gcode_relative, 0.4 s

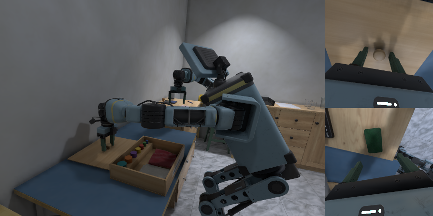R 442 -216 200, 0 -1 -100, -89 -45 0, 100. L 665 328 30, 1 0 -100, 0 -100 0, 60. Base. Camera 141 978 462, 32 -91 -25, -94 -34 5

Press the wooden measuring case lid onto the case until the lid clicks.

T2 G91 G1 X-0.2 Y-0.2 Z-4.7
